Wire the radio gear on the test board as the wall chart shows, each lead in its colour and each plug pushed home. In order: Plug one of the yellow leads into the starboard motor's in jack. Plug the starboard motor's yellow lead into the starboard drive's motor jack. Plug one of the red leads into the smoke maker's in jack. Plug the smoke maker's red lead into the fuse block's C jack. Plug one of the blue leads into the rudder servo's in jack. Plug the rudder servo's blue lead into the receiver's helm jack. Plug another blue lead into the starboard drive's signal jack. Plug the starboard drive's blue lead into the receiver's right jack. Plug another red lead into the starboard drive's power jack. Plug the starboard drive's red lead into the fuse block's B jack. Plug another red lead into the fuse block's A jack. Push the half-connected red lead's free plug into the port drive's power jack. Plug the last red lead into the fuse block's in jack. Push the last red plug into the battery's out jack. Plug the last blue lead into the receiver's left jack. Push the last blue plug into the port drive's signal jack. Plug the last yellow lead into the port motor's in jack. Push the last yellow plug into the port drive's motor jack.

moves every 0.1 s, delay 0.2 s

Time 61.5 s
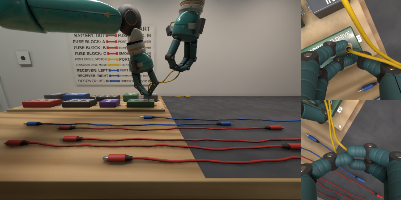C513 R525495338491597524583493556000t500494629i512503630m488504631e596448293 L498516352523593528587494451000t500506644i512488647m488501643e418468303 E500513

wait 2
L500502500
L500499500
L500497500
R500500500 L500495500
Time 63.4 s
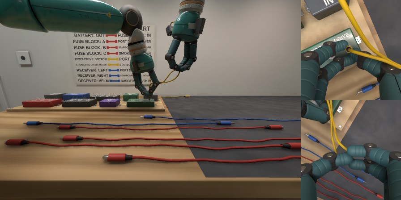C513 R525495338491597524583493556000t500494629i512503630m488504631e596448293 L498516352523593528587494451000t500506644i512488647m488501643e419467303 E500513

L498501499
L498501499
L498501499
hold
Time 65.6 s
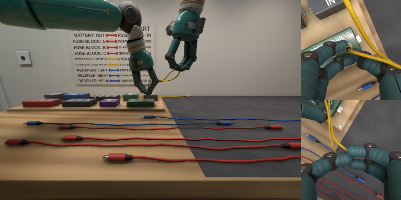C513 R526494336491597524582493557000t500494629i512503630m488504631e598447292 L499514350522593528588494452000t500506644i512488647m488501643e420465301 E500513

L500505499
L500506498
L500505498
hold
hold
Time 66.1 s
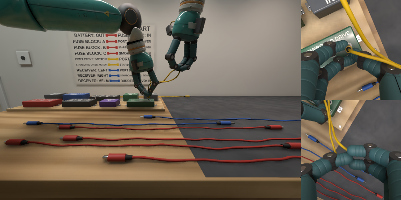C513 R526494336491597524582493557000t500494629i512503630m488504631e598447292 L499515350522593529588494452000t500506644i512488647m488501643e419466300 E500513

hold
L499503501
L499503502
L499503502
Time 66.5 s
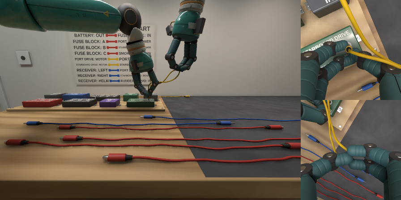C513 R525495338491597524583493556000t500494629i512503630m488504631e596448293 L498516351523593529587494451000t500506643i512488647m488501643e418467303 E500513

hold
hold
hold
hold
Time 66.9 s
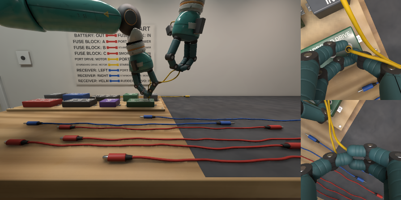C513 R524495338491597524583493556000t500494629i512503630m488504631e596448293 L498516352523593529587493451000t500506643i512488647m488501643e418467303 E500513

hold
L500504500
L500505500
hold
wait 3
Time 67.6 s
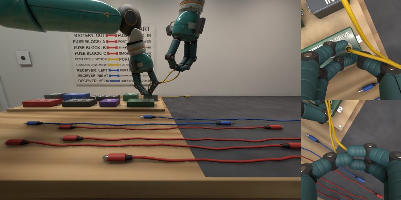C513 R524495338491597524583493556000t500494629i512503630m488504631e596448293 L498516352523593529587493451000t500506643i512488647m488501643e418467303 E500513

L499502500
L499499500
L499497501
L500495501
L500496500
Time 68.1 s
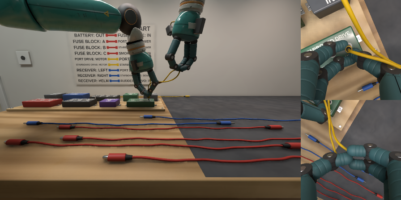C513 R526494336491597524582493557000t500494629i512503630m488504631e598447292 L499515350522593528588494452000t500506643i512488647m488501643e419466300 E500513

hold
hold
L501503500
L501505499
L502506499
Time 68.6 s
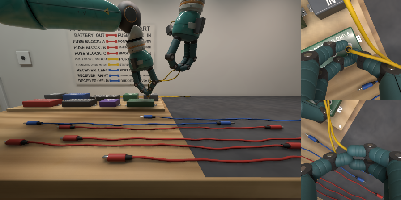C513 R526494336491597524582493557000t500494629i512503630m488504631e598447292 L499514350522593528588494452000t500506643i512488647m488501643e419465300 E500513

L501505499
hold
L500504500
hold
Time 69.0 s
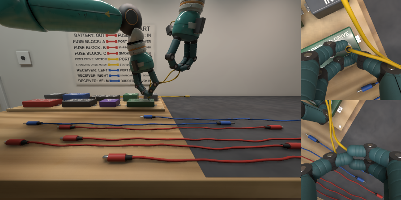C513 R525495338491597524583493556000t500494629i512503630m488504631e596448293 L498516352523593529587494451000t500506643i512488647m488501643e418467303 E500513

L499504500
L498503501
L497503501
hold
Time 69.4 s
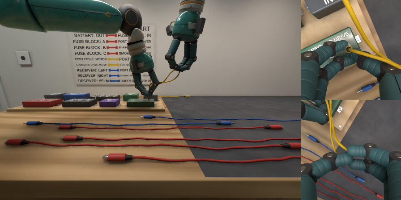C513 R525495338491597524583493556000t500494629i512503630m488504631e596448293 L498516352523593529587494451000t500506643i512488647m488501643e418467303 E500513

hold
hold
hold
L499504500
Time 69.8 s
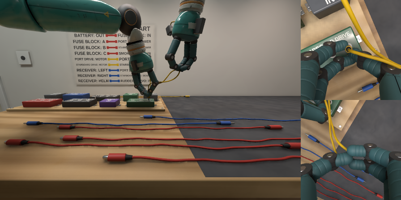C513 R524495338491597524583493556000t500494629i512503630m488504631e596448293 L498516352523593529587493451000t500506643i512488647m488501643e418467303 E500513

hold
hold
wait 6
L499502500
L499499500
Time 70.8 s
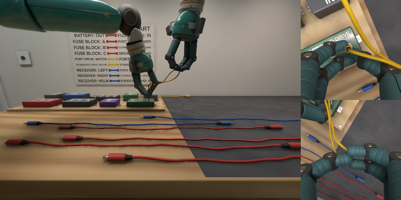C513 R524495338491597524583493556000t500494629i512503630m488504631e596448293 L498516352523593529587493451000t500506643i512488647m488501643e418467303 E500513

L499497501
L500495501
hold
hold
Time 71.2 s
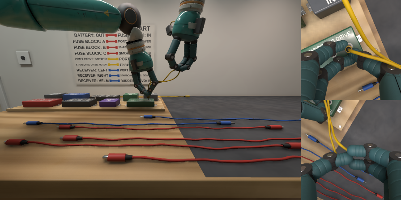C513 R526494336491597524582493557000t500494629i512503630m488504631e598447292 L499515350522593528588494452000t500506643i512488647m488501643e419466300 E500513

L500500500
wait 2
Lt500482490i500520491m500508495
Lt500495496i500509495m500496500
Lt500510501i500496499m500484503
Lt500516502i500492499m500479503
Lt500517502i500491500m500482503
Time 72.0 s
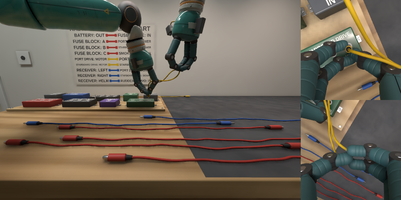C513 R526494336491597524582493557000t500494629i512503630m488504631e598447292 L499514350522593528588494452000t500506644i512487647m488500643e419465300 E500513

Lt500511502
Lt500503501i500497501
hold
L498497497
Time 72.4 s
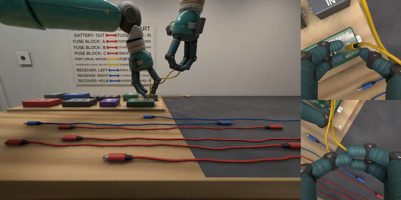C513 R526494336491597524582493557000t500494629i512503630m488504631e598447292 L499514350522593528588494452026t500523645i512479646m488481646e419465300 E500513

L496492492
L494488488
L493487486
L492486485
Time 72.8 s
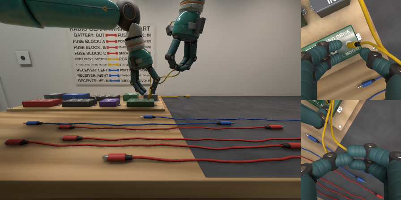C513 R526494336491597524582493557000t500494629i512503630m488504631e598447292 L498513349522593528588494452026t500522646i512478647m488479646e418464300 E500513

L492486485
L494489488
L497495495
hold
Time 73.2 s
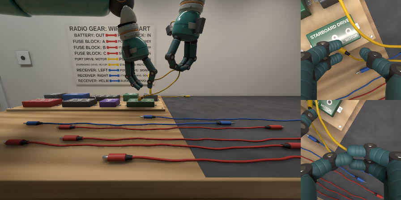C513 R526494336491597524582493557000t500494629i512503630m488504631e598447292 L495506342523593529588494452026t500522646i512479647m488479646e413461298 E500513

hold
hold
hold
hold
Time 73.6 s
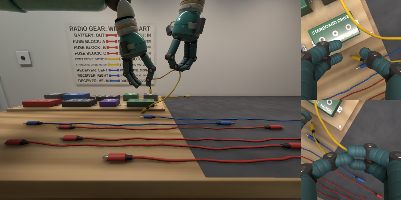C513 R526494336491597524582493557000t500494629i512503630m488504631e598447292 L494505341522593528588494452026t500522646i512479647m488479646e412460297 E500513

hold
hold
hold
hold
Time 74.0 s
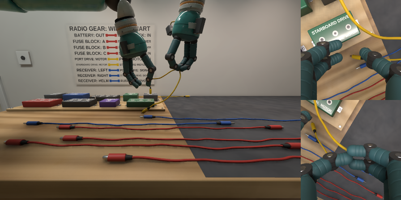C513 R526494336491597524582493557000t500494629i512503630m488504631e598447292 L494505341522593528588494452026t500522646i512479647m488479646e412460297 E500513

hold
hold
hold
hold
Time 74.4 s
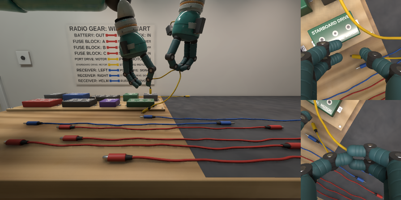C513 R526494336491597524582493557000t500494629i512503630m488504631e598447292 L494505341522593528588494452026t500522646i512479647m488479646e412460297 E500513

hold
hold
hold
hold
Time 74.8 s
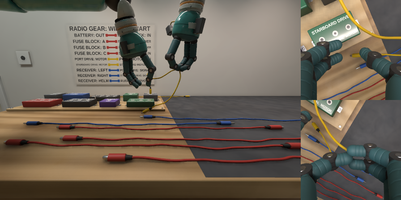C513 R526494336491597524582493557000t500494629i512503630m488504631e598447292 L494505341522593528588494452026t500522646i512479647m488479646e412460297 E500513

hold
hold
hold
R500489500501503502500 L486486497
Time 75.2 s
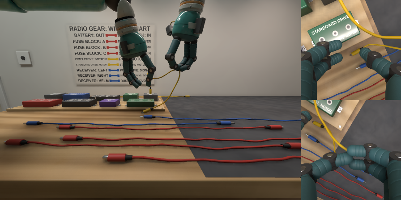C513 R526494336491597524582493557000t500494629i512503630m488504631e598447292 L494505341522593528588494452026t500522646i512479647m488479646e412460297 E500513

R501479499502506503500e501487495 L473473495
R500474499503507504500 L470470495
R499475499503507504500 L476477496
R500476500502507504500 L487487498
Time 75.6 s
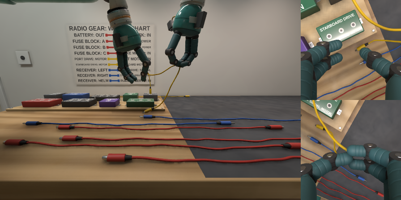C513 R526491336490596526584494554000t500494629i512503630m488504631e598445290 L490501340523593529588494452026t500522646i512479647m488479646e407457295 E500513

R501475500502508504500
R501475500503508504500 L500500500
R500475499503507504500 L500500500
R500479498502507503500
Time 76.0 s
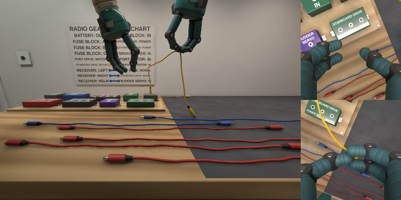C513 R525481337488594531590498544000t500494629i512503630m488504631e598441290 L480493340523593528587493451026t500522646i512479647m488479646e401455294 E500513

R502485496502507503500
R503494493503507504500
R504502491503506504500
R503504493501504502500
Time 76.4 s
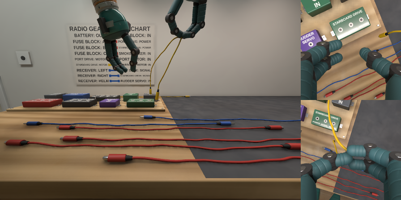C513 R525470336486592536595501532000t500494629i512503630m488504631e598438288 L480493341523593528587493451026t500522646i512479647m488479646e401455294 E500513

hold
hold
hold
hold
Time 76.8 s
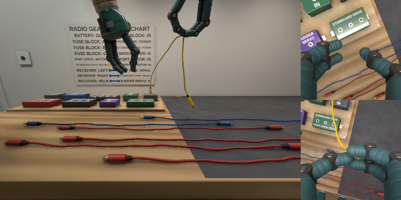C513 R526471334486591540597504526000t500494629i512503630m488504631e601438286 L480493341523593528587493451026t500522646i512479647m488479646e401455294 E500513

hold
hold
L505506491501501498500
L509511481502502495500
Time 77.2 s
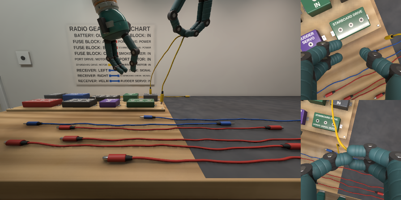C513 R526471334486591539597504526000t500494629i512503630m488504631e601438286 L480493341523593528587493451026t500522646i512479647m488479646e401455294 E500513

L510513478502502494500
L511513478502501494500
R500501500 L511513478502501494500
R500504500 L511513478502502494500e494505496
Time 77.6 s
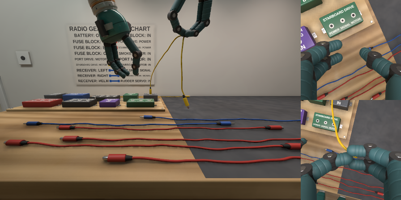C513 R526471334486591539596504526000t500494629i512503630m488504631e601438286 L484497334529591530586490449026t500522646i512479647m488479646e398458293 E500513

R500507500 L511513478502502495500
R500509500e503502499 L511513479502502495500
R499510500e502501499 L511514479502502494500
R498509499 L511514479502502494500
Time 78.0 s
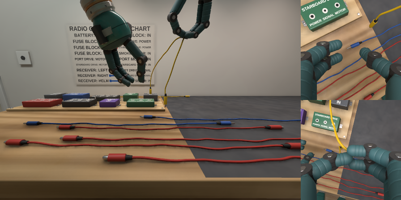C513 R526472334486591539596504526000t500494629i512503630m488504631e601439286 L488502326536588532584485448026t500522646i512479647m488479646e395461291 E500513

R497508499 L510511482501502495500
R497507500 L509507487501501496500
R496507500 L508505494
R494505500 L507503499
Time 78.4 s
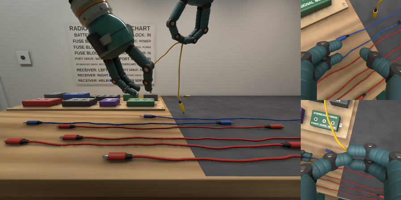C513 R526475332485591539596504527000t500494629i512503630m488504631e603438285 L495507314544583534581479445026t500522646i512479647m488479646e396465289 E500513

R492504500 L506501502
R490503499500500501500 L505500502
R489502499 L505500502
R488501499 L506500503
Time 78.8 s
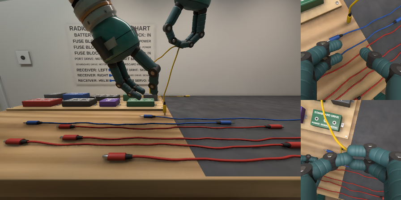C513 R524478332485591539596504527000t500494629i512503630m488504631e601439287 L498509313546582534581478445026t500522646i512479647m488479646e398466290 E500513

R488501499 L506500503
R490501499 L506500503
R494501500 L506500503
L505500502
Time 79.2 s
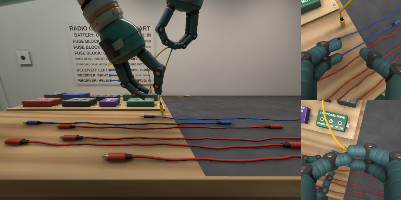C513 R519478332485591539596505527000t500494629i512503630m488504631e597439289 L501509314546582534581478445026t500522646i512479647m488479646e400467292 E500513

L503500501
hold
hold
L498504506498508499500
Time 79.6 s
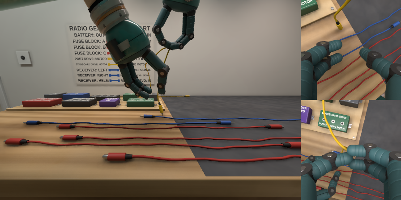C513 R517479332485591539596505527000t500494629i512503630m488504631e596439290 L503509315546582534581478445026t500522646i512479647m488479646e402467293 E500513

L495508511495515497500
L494509513494517496500
L494508513494518497500
L495509512494518497500
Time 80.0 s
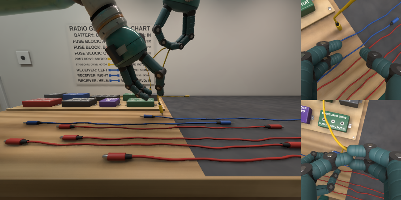C513 R517479332485591539596505527000t500494629i512503630m488504631e596439290 L502510317551582526573475437026t500522646i512479647m488479646e399469291 E500513

L495510512494518497500
L497509512495518497500
L499508513495516497500
L504508512497510498500
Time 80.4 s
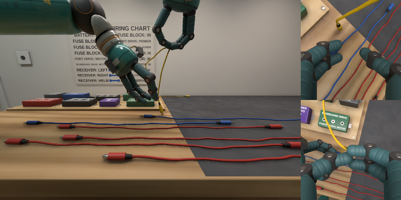C513 R517479332485591539596505527000t500494629i512503630m488504631e596439290 L500514322559581503553465423026t500522646i512479647m488479646e398474290 E500513

L508507511
L512506511
L513505511e515499508
L508503507
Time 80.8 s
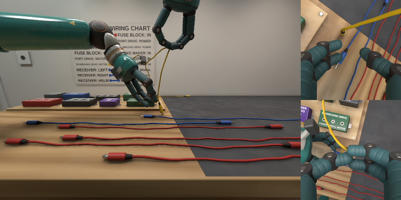C513 R517479332485591539596505527000t500494629i512503630m488504631e596439290 L501517326561579490539459417026t500522646i512479647m488479646e403479293 E500513

L502501502500500500500
hold
L500500500
hold
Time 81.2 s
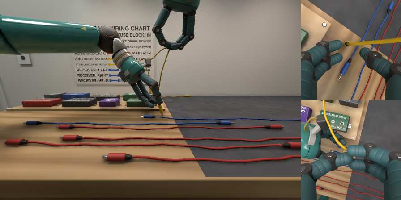C513 R517479332485591539596505527000t500494629i512503630m488504631e596439290 L505519330561579490539460417026t500522646i512479647m488479646e407479295 E500513

L501501500
L503503501
L504506503500500499500
L504508503
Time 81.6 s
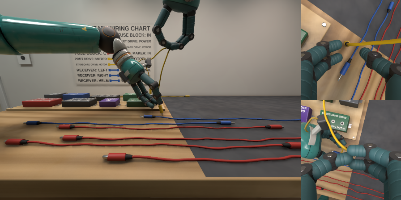C513 R517479332485591539596505527000t500494629i512503630m488504631e596439290 L505520330561579490539460417026t500522646i512479647m488479646e407479295 E500513

L504508501
L503507499
L502507498
L502504499
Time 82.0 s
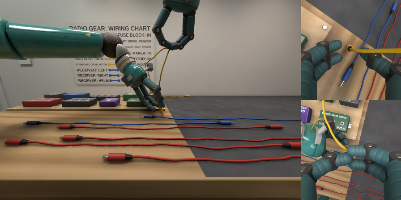C513 R517479332485591539596505527000t500494629i512503630m488504631e596439290 L507523330561578490539459417026t500522646i512479647m488479646e409481296 E500513

L501501500
hold
Lt500494499i500505499m500504500
Li500506499
Lt500494499m500505500
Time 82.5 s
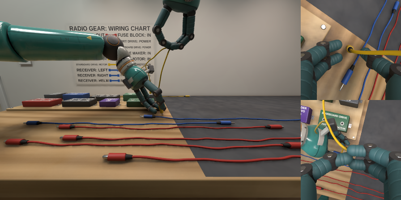C513 R517479332485591539596505527000t500494629i512503630m488504631e596439290 L507524330561578490539459417026t500522646i512479647m488479646e409482296 E500513

Lt500495500i500505500m500505500
Lt500496500i500504500m500505500
Lt500496500i500504500m500505500
Lt500496500i500505500m500505500
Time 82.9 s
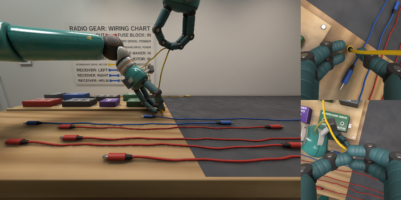C513 R517479332485591539596505527000t500494629i512503630m488504631e596439290 L507524330561578490539459417014t500516645i512484646m488484646e409482296 E500513

Lt500496500m500505500
Lt500496500i500505500m500505500
Lt500501500i500499500m500505500
Lt500499500i500501500m500502500
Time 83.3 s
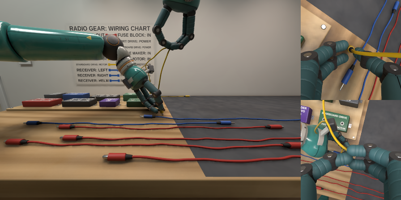C513 R517479332485591539596505527000t500494629i512503630m488504631e596439290 L507524330561578490539459417005t500512645i512488647m488490647e409482296 E500513

Lt500495498i500504498m500502499
Lt500491496i500508497m500504497
Lt500489495i500510496m500506497
hold
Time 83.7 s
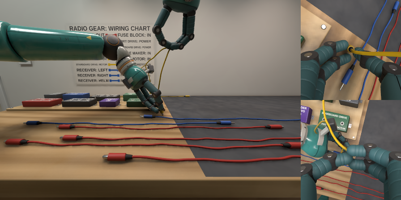C513 R517479332485591539596505527000t500494629i512503630m488504631e596439290 L507524330561578490539459417003t500511646i512488647m488494646e409482296 E500513

Li500511496
Lt500492497
hold
Li500512495
R502500499 L499498500500499500500
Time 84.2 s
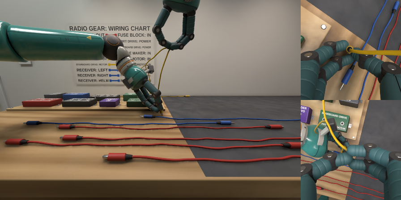C513 R517479332485591539596505527000t500494629i512503630m488504631e596439290 L507524330561578490539459417000t500508644i512488647m488498644e409482296 E500513

R511502498499497498500 L494489500500497501500
R520505496498495497500 L487478500501495503500
R518506493498494497500 L482475499503491505500
R511506491498494497500 L478477498504488507500
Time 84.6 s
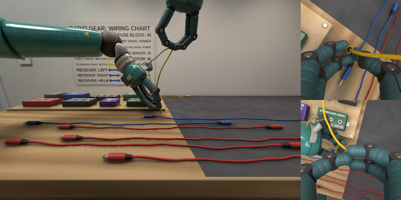C513 R519479331485591538596504528000t500494629i512503630m488504631e598440289 L506522330561579491541459418000t500508645i512488647m488498644e408481295 E500513

R502508489498494496500 L476478499504488508500
R497510487498494496500 L478478501503488508500
R496510489497494496500 L483479504503487508500
R498508495497494496500 L490481507504487508500
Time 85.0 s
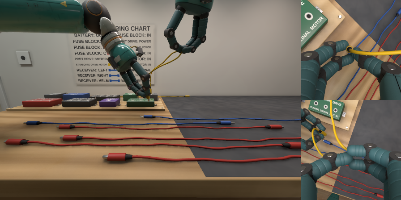C513 R524483327487593534592499538000t500494629i512503630m488504631e602441287 L496511330552585507559470425000t500508645i512488647m488498644e401471292 E500513

R502506504498494497500 L500486513504487508500
R507504513498494497500e501501500 L508492519504487507500
R509506520498494497500 L512501522504487508500
R508509522498494497500 L510508522504488508500
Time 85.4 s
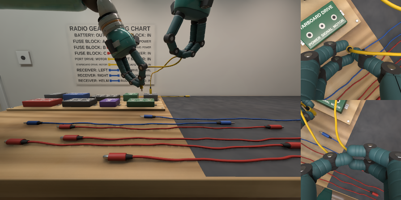C513 R524486326489595530588496546000t500494629i512503630m488504631e601442288 L493504335539590521576482437000t500508645i512488647m488498644e401462292 E500513

R503516520498494496500 L504516519504490506500
R498519516498494496500 L498519515503493504500
R496513508 L497514508
R498505502
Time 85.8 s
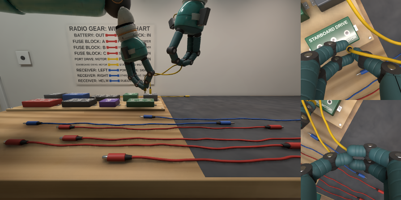C513 R526492334491596525583493555000t500494629i512503630m488504631e599445290 L495508344525592531586493450000t500508645i512488647m488498644e411460297 E500513

hold
hold
hold
L505502506499500499500
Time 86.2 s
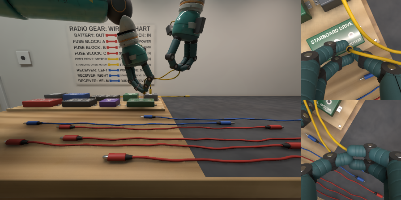C513 R526494336492597524582493556000t500494629i512503630m488504631e598447292 L495511345524592532587494451000t500508645i512488647m488498644e412462298 E500513

L510504511498499499500
L510505511t500491496i500511496m500502499
L508505508499500499500
L504504505
